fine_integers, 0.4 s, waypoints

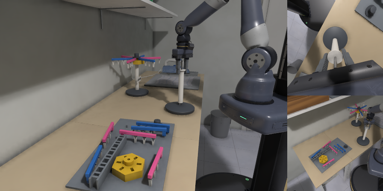R 257 -304 968, -1 0 -100, 95 31 0, 43. Base. Camera 745 665 1178, -26 -91 -31, -96 27 0
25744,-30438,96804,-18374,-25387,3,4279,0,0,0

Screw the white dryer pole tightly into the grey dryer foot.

25933,-30354,96839,-18362,-25380,5,3313,9,8,0
